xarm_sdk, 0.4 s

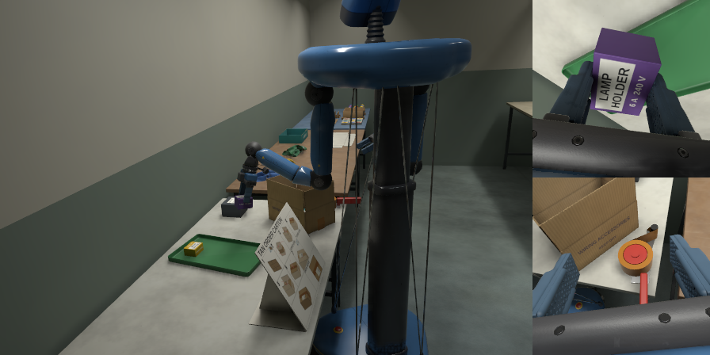R 411 -138 325, 18 87 -45, 98 -19 2, 94. L 232 531 217, 0 27 -96, -99 -16 -4, 54. Base. Camera -1455 800 850, 93 -21 -30, -24 -97 -7
right.set_servo_cartesian([410.8, -137.7, 325.1, 177.1, -63.2, 81.8])
right.set_gripper_position(850)
left.set_servo_cartesian([232.2, 530.7, 216.8, -177.7, 15.7, -80.4])
left.set_gripper_position(486)
base.move(0.0, 0.0, 0.0)

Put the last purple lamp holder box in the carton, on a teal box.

left.set_servo_cartesian([311.9, 454.5, 269.0, -175.7, 20.7, -103.9])
left.set_gripper_position(458)
base.move(0.0, -0.1, 0.0)
